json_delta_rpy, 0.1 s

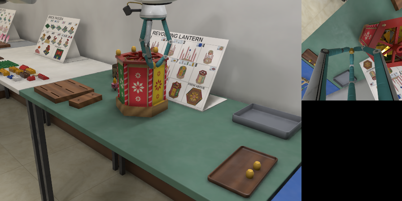R 408 -459 218, 0 -1 -100, 100 4 0, 15, tips 0 -14 199, 12 6 199, -12 7 199. Base. Camera -459 -789 448, 87 34 -36, 37 -93 1

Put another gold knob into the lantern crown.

{"arm": {"position": {"x": 6.4, "y": 20.9, "z": 7.0}, "grip": 0.00}}
